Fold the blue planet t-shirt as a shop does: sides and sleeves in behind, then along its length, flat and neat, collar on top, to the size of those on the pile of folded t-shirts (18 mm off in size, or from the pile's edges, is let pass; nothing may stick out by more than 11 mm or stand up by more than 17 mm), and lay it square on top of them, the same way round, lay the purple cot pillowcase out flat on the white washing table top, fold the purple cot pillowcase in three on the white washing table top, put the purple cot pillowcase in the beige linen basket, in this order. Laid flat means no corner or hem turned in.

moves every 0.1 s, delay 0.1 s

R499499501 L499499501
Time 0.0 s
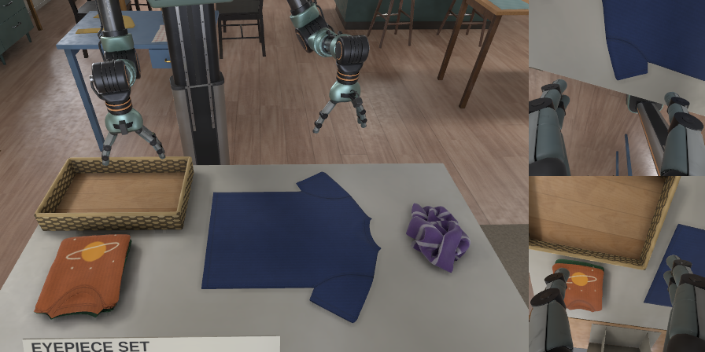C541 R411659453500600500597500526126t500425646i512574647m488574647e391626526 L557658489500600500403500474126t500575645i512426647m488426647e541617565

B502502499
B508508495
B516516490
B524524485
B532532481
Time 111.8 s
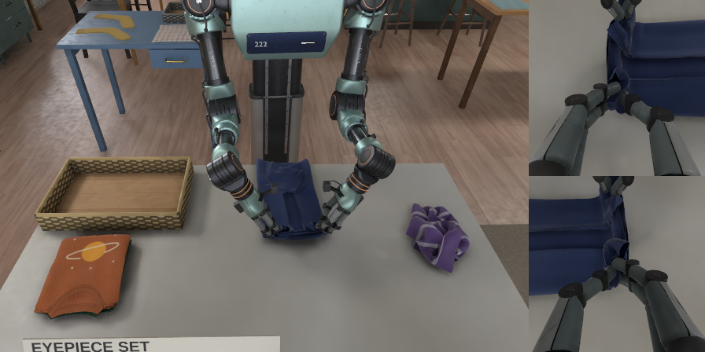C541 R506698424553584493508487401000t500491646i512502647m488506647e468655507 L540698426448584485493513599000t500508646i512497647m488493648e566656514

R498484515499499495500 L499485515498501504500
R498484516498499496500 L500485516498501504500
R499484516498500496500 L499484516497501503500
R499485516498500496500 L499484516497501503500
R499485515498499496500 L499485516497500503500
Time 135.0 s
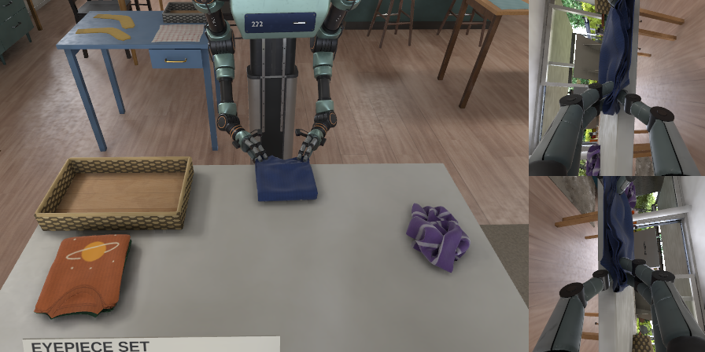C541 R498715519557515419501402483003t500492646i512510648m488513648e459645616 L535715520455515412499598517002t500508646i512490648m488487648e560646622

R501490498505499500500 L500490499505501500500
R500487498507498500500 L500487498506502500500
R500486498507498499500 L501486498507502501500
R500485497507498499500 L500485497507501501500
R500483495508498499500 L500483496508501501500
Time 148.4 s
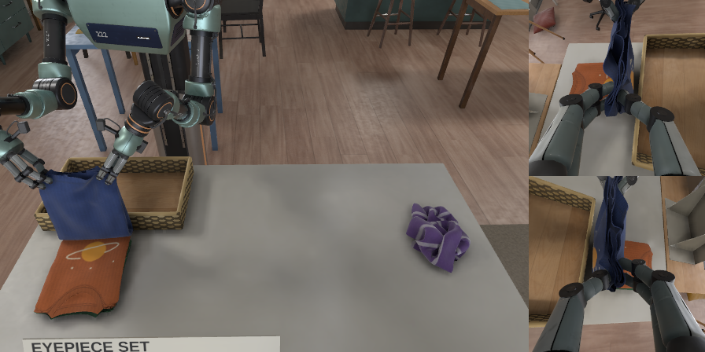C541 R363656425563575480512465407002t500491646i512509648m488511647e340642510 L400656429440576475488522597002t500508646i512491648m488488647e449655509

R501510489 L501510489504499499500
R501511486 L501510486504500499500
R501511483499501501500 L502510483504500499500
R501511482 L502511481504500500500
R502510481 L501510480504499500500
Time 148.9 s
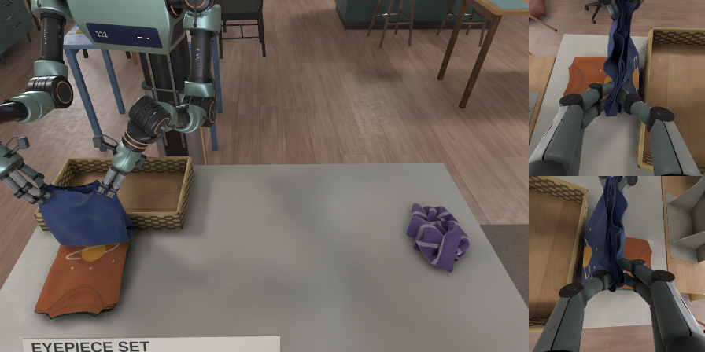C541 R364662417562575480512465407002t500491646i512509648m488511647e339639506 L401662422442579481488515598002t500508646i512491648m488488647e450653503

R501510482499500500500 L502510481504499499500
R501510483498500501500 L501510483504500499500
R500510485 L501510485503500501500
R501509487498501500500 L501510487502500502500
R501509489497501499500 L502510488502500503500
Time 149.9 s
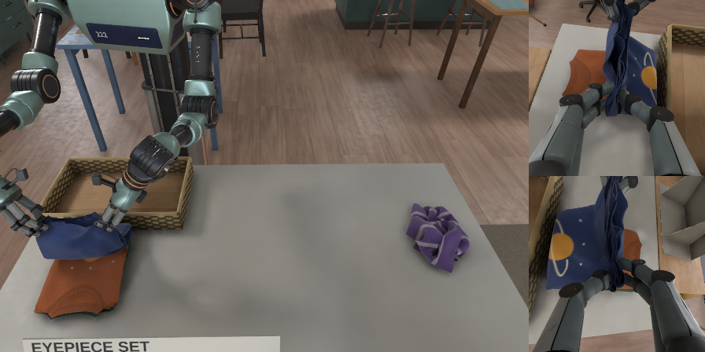C541 R365673402562574475511460409002t500491646i512509648m488511647e337629496 L402673407438578490488504599002t500508646i512491648m488489647e453646489

R500506493498500500500 L501507493501500503500
R500506494498501500500 L501506493501499502500
R500506496498501500500 L500506494501500502500
R500504497498500500500 L500505496501500502500
R500502499 L500503498
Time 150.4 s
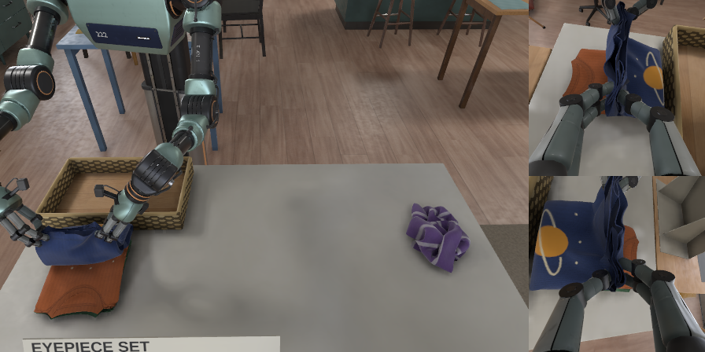C541 R365677398562573472511457411002t500491646i512509648m488511647e336624493 L402677402434575492488501599002t500508646i512491648m488489647e454643486

hold
L500499501
hold
R500498502
hold
hold
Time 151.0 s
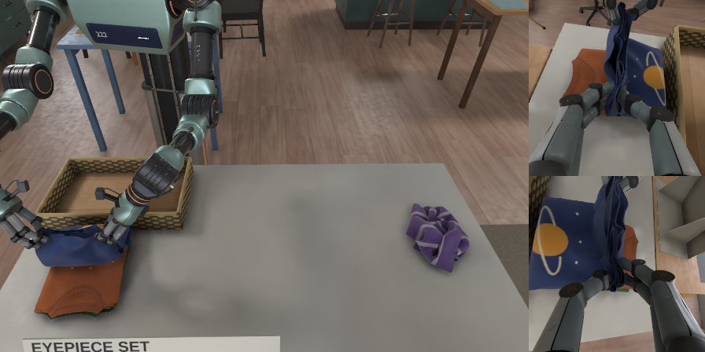C541 R365678397562573472511456411002t500491646i512509648m488511647e336623492 L402678401434574491488500599002t500508646i512491648m488489647e454642485

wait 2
L500498502
R500498504 L499498503 B501501500
R499499506 L499499505 B503502500
R499499507 L498499507 B505503499
R498499508 L498500508 B507504499
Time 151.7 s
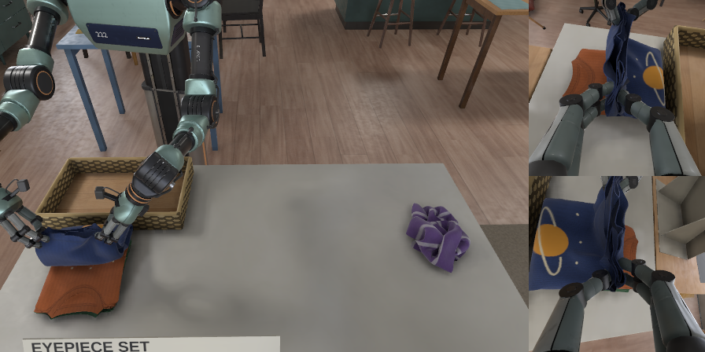C541 R365678397562573472511456411002t500491646i512509648m488511647e336624493 L402678402434574491488501599002t500508646i512491648m488489647e454643485

R498499509 L497499509 B508505499
R497500511 L498500510 B508506499
R497499511 L498498511 B509506499
R498498512 L498499511 B509506499
R498498511 L497499511 B508505499
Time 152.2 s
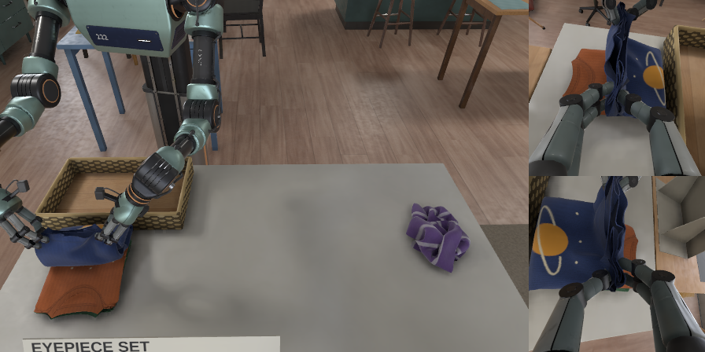C541 R365678397562573472511456411002t500491646i512509648m488511647e338630493 L402678401434574491488501599002t500508646i512491648m488489647e455646484

R497499510 L497499510 B508505499
R497498508500499499500 L497499509501500500500 B507504500
R498498508 L498498507 B506504500
R499499505 L499499505 B504503499
R499499504
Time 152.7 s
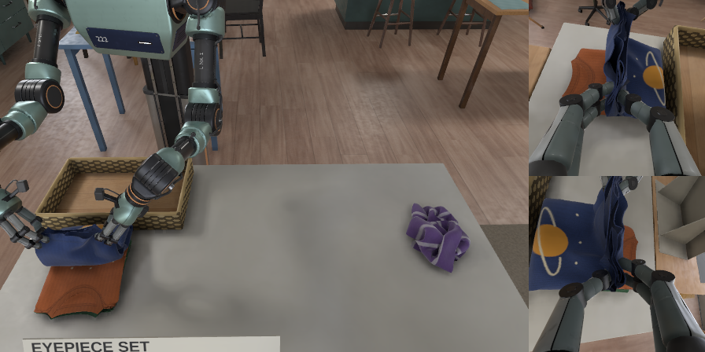C541 R365678397563573472511456411002t500491646i512509648m488511647e339635493 L402678401434574492488500599002t500508646i512491648m488489647e456648483

L499499503
hold
hold
hold
hold
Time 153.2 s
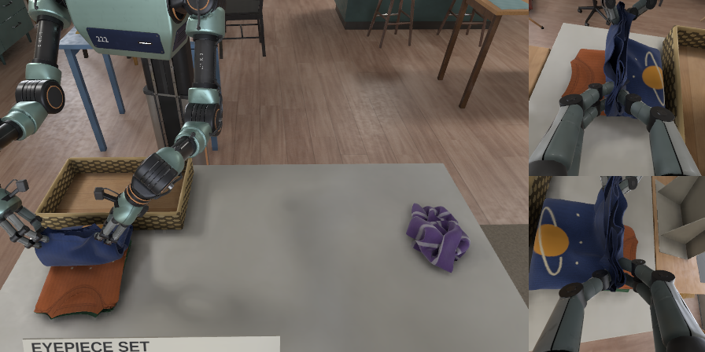C541 R365678397563572472511456411002t500491646i512509648m488511647e340635493 L402678402434574492488500599002t500508646i512491648m488489647e456648483

hold
hold
hold
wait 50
R498499502 L498499501 B500501500
R496499502 L496499502 B500503500
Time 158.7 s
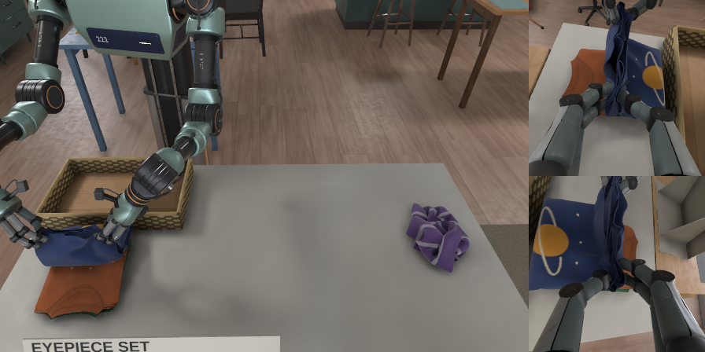C541 R365678397563573472511456411002t500491646i512509648m488511647e340635493 L402678401434574492488500599002t500508646i512491648m488489647e456648483

R494499502 L494499502 B500506500
R492498503 L492499503 B499509500
R490498503 L490499503 B499512500
R488499504 L488499504 B499514500
R486499504 L486498504 B500515500
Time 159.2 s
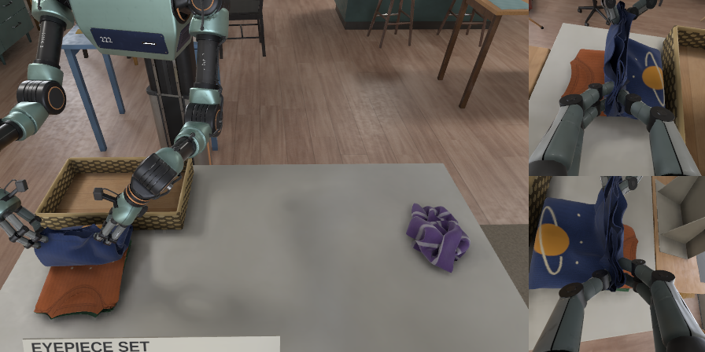C541 R364678397563572472511456411002t500491646i512509648m488511647e341635493 L401678402434574492488500599002t500508646i512491648m488489647e457648483

R485499504 L485499503 B499515500
R485499503 L484499503 B499516500
R485499504 L485499504 B499516500
R485498504 L486498504 B500515500
R489498503 L489499503 B500513500
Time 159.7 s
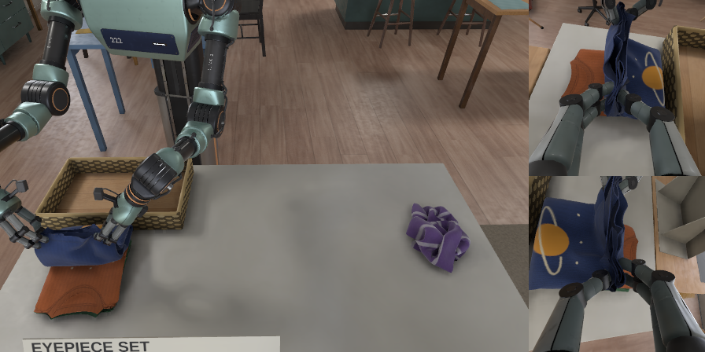C541 R364678397563572472511456411002t500491646i512509648m488511647e344635492 L401678402434574492488500599002t500508646i512491648m488489647e458648483

R489499503 L489499503 B499511500
R490499503 L490499503 B499509499
R493498503 L494498502 B500506500
L497498502 B500504500
hold
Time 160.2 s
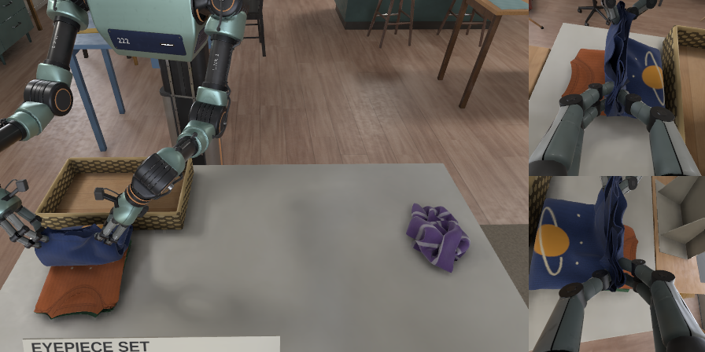C541 R365678397563572472511456411002t500491646i512509648m488511647e346635492 L402678401434574492488500599002t500508646i512491648m488489647e460648482

R501500502 L500499503 B501500499
R501499505 L501499505 B504500499
R502499506 L501499507 B505501498
R502499506500499500500 L502500507500499500500 B507502498
R504499508 L504500509 B508502497
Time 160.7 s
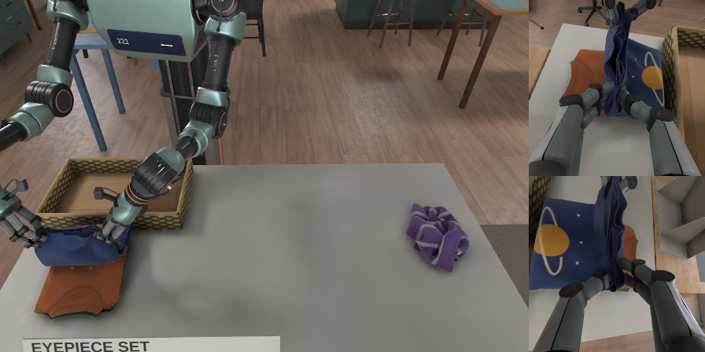C541 R364678397563572472511456411002t500491646i512509648m488511647e346636492 L401678402434574492489500599002t500508646i512491648m488489647e460648482

R504499510 L504499510 B510502497
R504499511 L504499511 B511503497
R504499512500499500500 L504498513500499500500 B512503496
R505499513 L505499515 B513503495
R506499514500499500500 L505500515 B514503495
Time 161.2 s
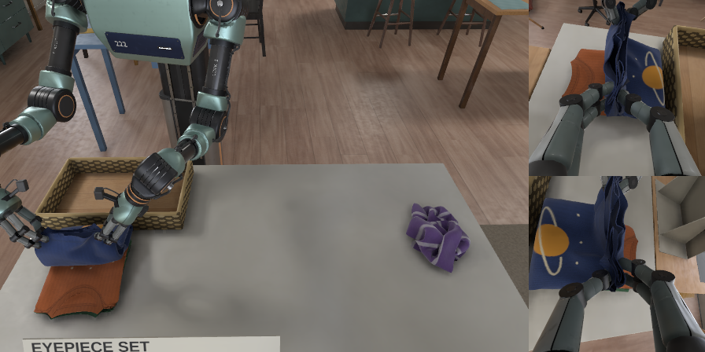C541 R364678397563573472511456411002t500491646i512509648m488511647e347640491 L402678402434574492488500599002t500508646i512491648m488489647e460651482

R506498515500499500500 L505499516500499500500 B516504495
R506499514500498500500 L505499516 B516504495
R506499516 L506499517 B517504494
R506499516500499499500 L506500517501499500500 B517504494
R506499516500499499500 L505499518 B517504495
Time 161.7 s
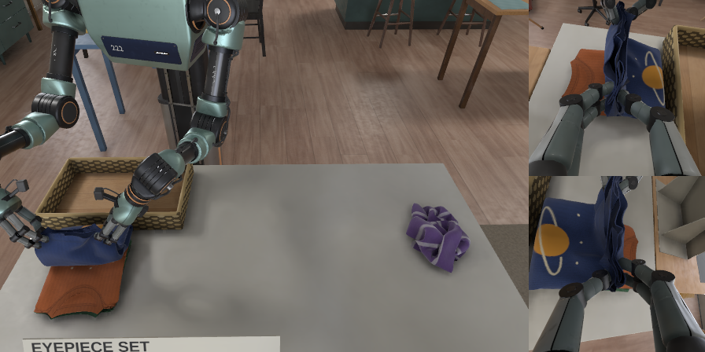C541 R365678397563573472511456411002t500491646i512509648m488511647e348645490 L402678401434574492489500599002t500508646i512491648m488489647e460654481

R506499516 L505499518500499500500 B517504495
R506499515500498500500 L506499517500499500500 B517504494
R506499516 L506499517500499500500 B517504494
R506499516 L505499517500499500500 B516504495
R505499514500499500500 L505500515500499500500 B515504495
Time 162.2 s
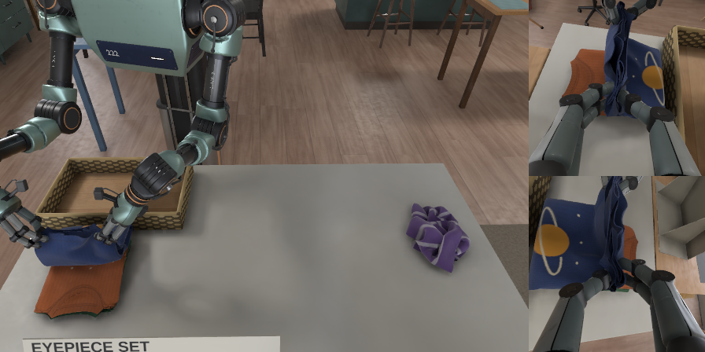C541 R365678397563572472511456411002t500491646i512509648m488511647e349649489 L402678401434575492489500599002t500508646i512491648m488489647e460657480

R505499514 L505499516 B514504495
R505498513500499500500 L505498515500499500500 B514503495
R505500511 L504499512 B512503496
R503499510500499500500 L503500512 B512503496
R503499510 L503499510500499500500 B510502497
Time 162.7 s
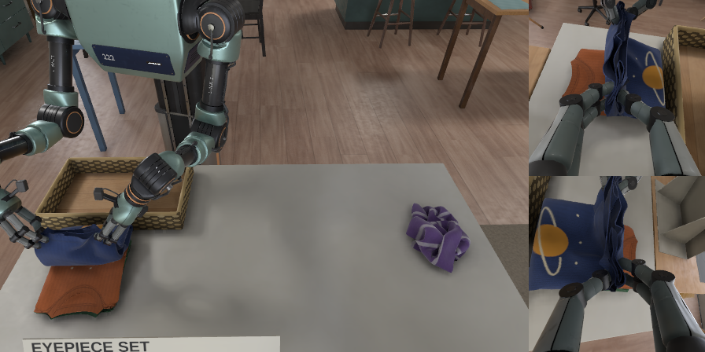C541 R365678397563573472511456411002t500491646i512509648m488511647e350652488 L401678401434575492489500599002t500508646i512491648m488489647e459658479

R503498508500499500500 L503499509 B508502497
R503499507 L502499508 B507502498
R502499506 L502499507 B505501498
R502499504 L502499504 B503500499
hold
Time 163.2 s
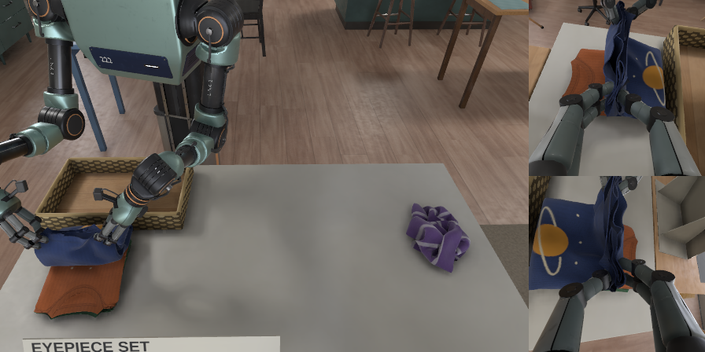C541 R365678397563573472511456411002t500491646i512509648m488511647e351653487 L401678401434575492488500599002t500508646i512491648m488489647e459658479

hold
hold
hold
hold
hold
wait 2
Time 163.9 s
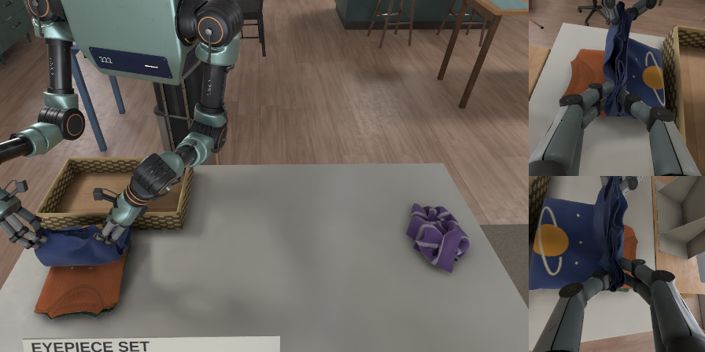C541 R364678397563573472511456411002t500491646i512509648m488511647e350653487 L401678401434575493489500599002t500508646i512491648m488489647e459658479

hold
R501501499501500500500 L501501499501500500500
R501502497502500500500 L501502496502500499500
R501503494502500501500 L501503494502500499500
R501504493503500501500 L501504493502500499500
R501505493503500501500 L501505493502500499500
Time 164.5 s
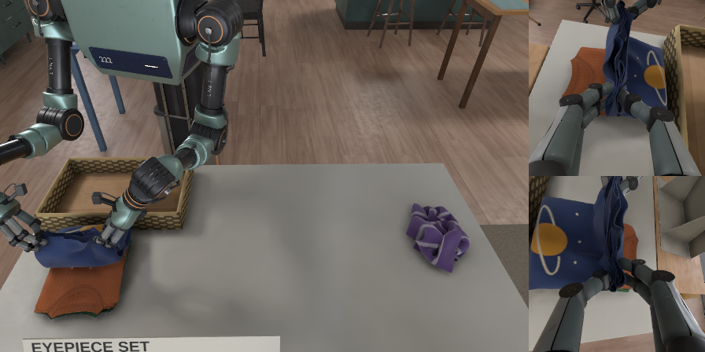C541 R365679395563574474511459410002t500491646i512509648m488511647e351653485 L401679399435575494489497599002t500508646i512491648m488489647e459658477

R501504493503501501500 L502505493503500499500
R502505492503501501500 L501505492503500499500
R502505491504500501500 L501505491504500499500
R501506491504500501500 L501507491504500499500
R500506491504501502500 L502507491504500498500
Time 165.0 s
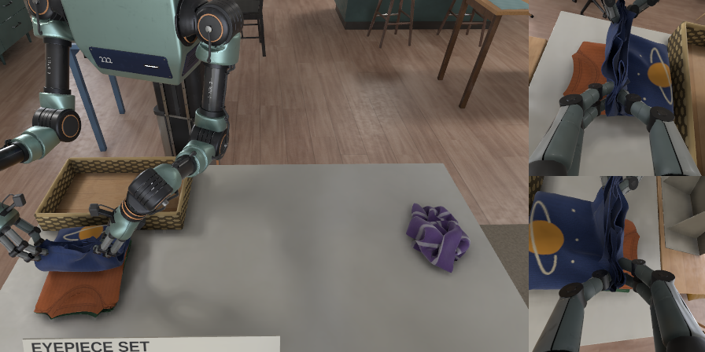C541 R365682391562576479512465407002t500491646i512509648m488511647e351650479 L402682395436577499489492599002t500508646i512491648m488489647e461658470

R501507492504501501500 L501506492503500498500
R501506492504500501500 L501506492503500499500
R501506492504500501500 L501507492504500499500
R501506492504500502500 L501507491504500498500
R501507491504501502500 L501506491504500498500
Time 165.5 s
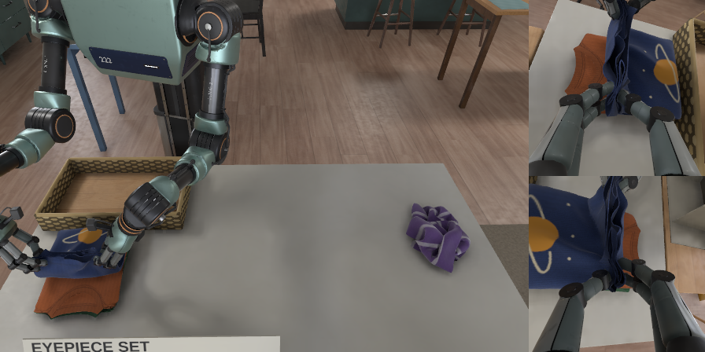C541 R365686386560578484512472405002t500491646i512509647m488511647e351646473 L402686390438578504489486598002t500508646i512491648m488489647e462657463

R501507492504501501500 L501506492504500498500
R501507493 L501506493504500499500
R501506493502500501500 L501507493504501499500
R501506494503500501500 L501506493504501498500
R501505494503500501500 L501506494504500498500
